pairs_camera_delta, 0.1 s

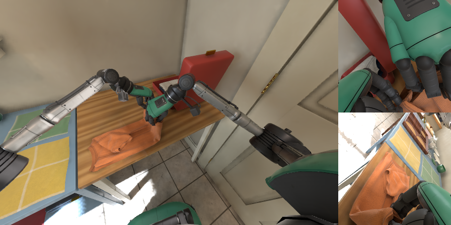R -56 40 496, -15 53 83, -90 27 -33, 0, tips 16 42 123, 21 58 126, 4 57 126, -13 51 121, -27 52 110. L -104 -22 551, 4 67 74, -87 39 -31, 0, tips 16 -43 122, 22 -58 125, 4 -57 124, -13 -52 122, -27 -54 110. Base. Head -17 38. Camera 1281, 4 -70 -71

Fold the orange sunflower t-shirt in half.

R: position x=-13 y=-3 z=-14 rotation rx=+0.0 ry=+0.7 rz=-0.8 grip=-1 thumb thumb_x=+0 thumb_y=+11 thumb_z=-4 index index_x=+0 index_y=-10 index_z=-4 middle middle_x=+0 middle_y=-4 middle_z=-3 ring ring_x=+0 ring_y=+0 ring_z=+0 little little_x=+0 little_y=+0 little_z=+0 | L: position x=-13 y=-3 z=-14 rotation rx=+0.4 ry=+0.6 rz=-0.5 thumb thumb_x=+3 thumb_y=-27 thumb_z=-15 index index_x=-2 index_y=+19 index_z=-8 middle middle_x=+0 middle_y=+7 middle_z=-3 ring ring_x=+0 ring_y=+0 ring_z=+0 little little_x=+0 little_y=+0 little_z=+0 | base forward=+0 left=+0 turn_left=+0.0 | head pan=+0.1 tilt=+0.1
